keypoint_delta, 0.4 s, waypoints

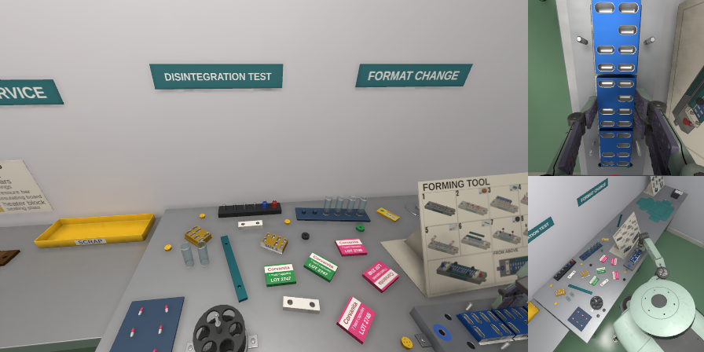R 561 490 244, 0 100 0, -10 0 100, 49. Base. Camera 541, 0 49 87, 100 0 0

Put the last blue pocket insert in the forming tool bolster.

R501499500499500487497500513 B500500500
